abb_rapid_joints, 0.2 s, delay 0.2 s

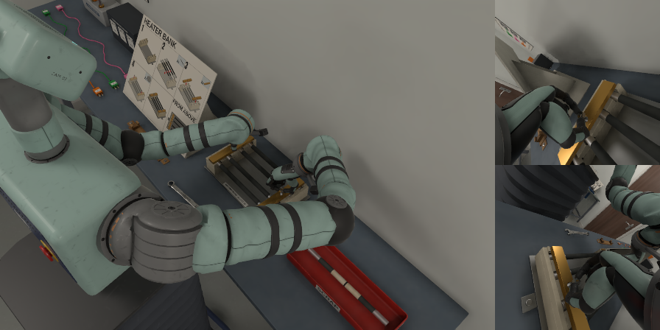R joints 61 41 -78 69 140 -75 -71, 452 -138 71, 0 0 -100, -43 90 0, 3, tips 15 27 90, 15 49 91, 6 37 53. L joints 36 -4 -29 71 30 -139 148, 483 88 70, 0 1 -100, -41 -91 0, 3, tips 15 -28 90, 16 -49 91, 5 -38 52. Torso joints 393. Base. Camera -108 -540 1011, 46 44 -77, 68 -74 -1
T_ROB_R: MoveAbsJ [61.1,41.1,-78.0,68.6,139.6,-75.0,-71.1], vmax, fine, tool0;
T_ROB_R: g_MoveTo 3.3;
T_ROB_R: Set_thumb [14.8,27.4,89.7];
T_ROB_R: Set_index [15.3,49.2,90.7];
T_ROB_R: Set_middle [5.6,37.5,52.7];
T_ROB_L: MoveAbsJ [36.0,-4.5,-28.6,71.0,30.0,-138.6,148.4], vmax, fine, tool0;
T_ROB_L: g_MoveTo 2.7;
T_ROB_L: Set_thumb [14.6,-28.0,90.2];
T_ROB_L: Set_index [16.2,-48.9,91.4];
T_ROB_L: Set_middle [5.3,-37.6,52.5];
Set_torso [392.6];
Set_base [0.0,0.0,0.0];

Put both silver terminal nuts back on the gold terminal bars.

T_ROB_R: MoveAbsJ [60.9,41.1,-78.0,68.4,139.5,-75.0,-71.4], vmax, fine, tool0;
T_ROB_R: g_MoveTo 0.0;
T_ROB_R: Set_thumb [15.5,34.3,86.5];
T_ROB_R: Set_index [16.4,42.4,87.2];
T_ROB_R: Set_middle [5.6,37.5,52.6];
T_ROB_L: MoveAbsJ [36.0,-4.5,-28.7,70.9,30.0,-138.5,148.5], vmax, fine, tool0;
T_ROB_L: g_MoveTo 0.2;
T_ROB_L: Set_thumb [15.6,-36.0,86.7];
T_ROB_L: Set_index [17.2,-40.9,86.6];
T_ROB_L: Set_middle [5.3,-37.6,52.4];
Set_base [0.0,0.1,0.0];
